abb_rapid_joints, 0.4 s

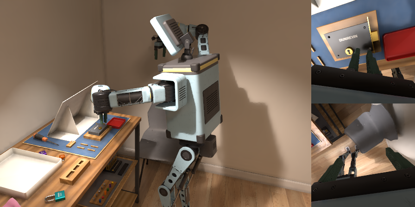R joints -15 137 32 92 131 -87 24, 435 -362 1260, 0 0 -100, 0 -100 0, 110. L joints 94 51 -98 102 -98 78 -140, 459 282 940, 2 1 -100, -20 -98 -1, 18. Torso joints 505. Base. Camera -604 1348 1728, 48 -78 -40, -84 -54 3
T_ROB_R: MoveAbsJ [-14.5,136.5,32.2,92.4,131.0,-86.7,24.5], vmax, fine, tool0;
T_ROB_R: g_MoveTo 110.0;
T_ROB_L: MoveAbsJ [94.0,51.5,-98.1,101.5,-98.1,77.6,-140.2], vmax, fine, tool0;
T_ROB_L: g_MoveTo 17.7;
Set_torso [505.0];
Set_base [0.0,0.0,0.0];

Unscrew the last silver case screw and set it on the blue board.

T_ROB_R: MoveAbsJ [-14.6,136.6,32.1,92.4,131.0,-86.7,24.5], vmax, fine, tool0;
T_ROB_L: MoveAbsJ [95.1,49.1,-99.8,101.2,-97.4,76.9,-160.9], vmax, fine, tool0;
Set_base [0.0,0.1,0.0];
